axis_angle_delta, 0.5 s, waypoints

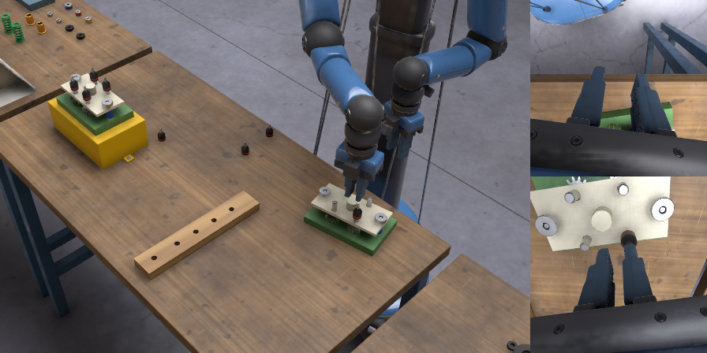R 468 161 140, 0 0 -100, 0 100 0, 15. L 253 170 119, 0 0 -100, 43 90 0, 30. Base. Camera 1505 579 1215, -62 -39 -68, -54 84 0

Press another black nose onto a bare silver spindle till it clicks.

right position: -5.1 -17.5 -2.2; rotation: -0.49 0.84 -0.24 0.3; gripper: 2.2
left position: 0.0 0.0 0.0
base: 0.0 0.0 0.0
